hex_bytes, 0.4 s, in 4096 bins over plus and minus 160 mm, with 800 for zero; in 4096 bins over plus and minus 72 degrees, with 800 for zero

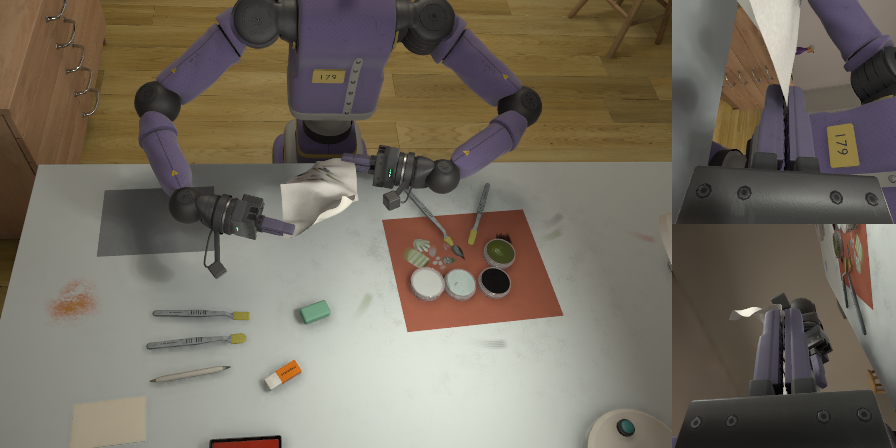R -5 848 543, 97 0 -22, 3 99 15, 2. L 101 848 705, -98 8 21, 0 -93 37, 2. Camera 958, 8 83 55, 100 -9 0

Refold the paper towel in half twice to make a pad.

84B8637E07C68087A7FFF7B77AA82B8177EF773FE3
